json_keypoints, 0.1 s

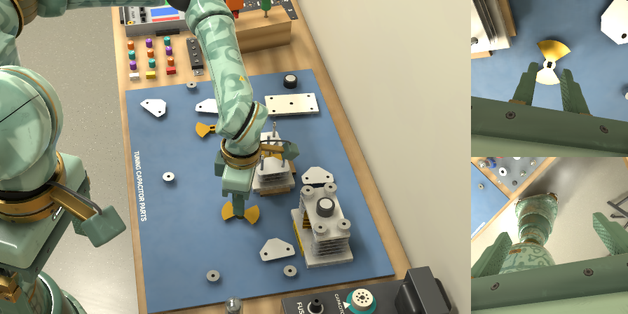R 385 -220 1308, 0 0 -100, 0 -100 0, 110. L 440 229 914, 0 0 -100, 11 -99 -1, 31. Base. Camera 663 -513 1864, -20 65 -73, 95 30 0
{"right": {"points": [385.6, -220.4, 1428.0, 385.0, -155.4, 1308.0, 385.1, -285.4, 1308.1]}, "left": {"points": [440.7, 228.8, 1034.2, 443.2, 203.9, 914.0, 437.4, 254.7, 914.3]}, "base": [0.0, 0.0, 0.000]}

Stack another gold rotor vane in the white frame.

{"right": {"points": [385.7, -220.7, 1427.8, 385.1, -155.6, 1307.9, 385.2, -285.6, 1307.8]}, "left": {"points": [440.2, 229.0, 1032.2, 442.9, 203.7, 912.2, 437.3, 254.6, 912.2]}}
